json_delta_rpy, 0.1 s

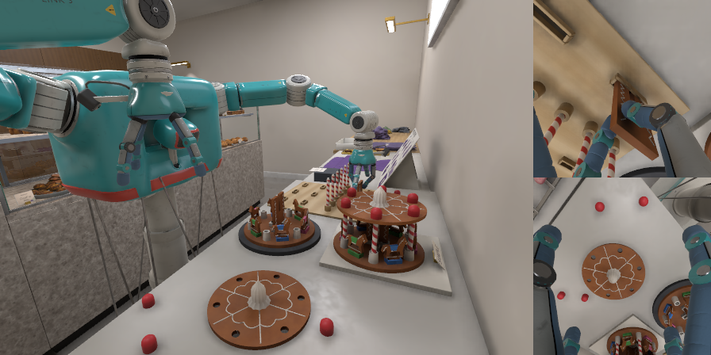R 334 -246 1136, 0 0 -100, 0 100 0, 126, tips 0 -73 123, 72 0 123, 0 72 123, -72 0 123. L 556 373 942, 0 0 -100, 100 -9 0, 5, tips 0 9 124, 96 0 108, 0 -10 124, -96 0 108. Base. Camera 671 -536 1224, -45 85 -27, 89 45 -5

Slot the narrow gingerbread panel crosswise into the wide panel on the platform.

{"left": {"grip": 0.00, "index": {"index_x": -1.1, "index_y": 0.0, "index_z": 1.1}, "middle": {"middle_x": 0.0, "middle_y": 1.5, "middle_z": -0.4}, "ring": {"ring_x": 1.1, "ring_y": 0.0, "ring_z": 1.1}}}
